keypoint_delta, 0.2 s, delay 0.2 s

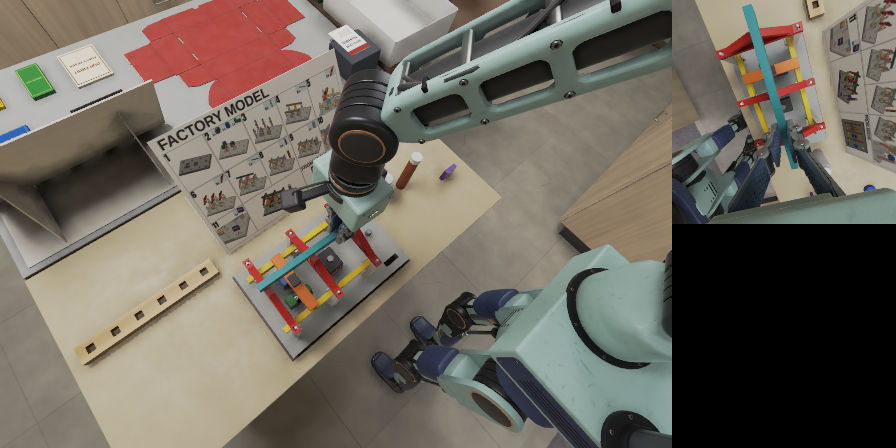R 59 516 210, 1 100 0, -61 1 79, 11. Base. Camera 741, 10 92 39, 99 -10 0

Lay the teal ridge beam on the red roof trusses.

R496516497491500509504499491 B500500500
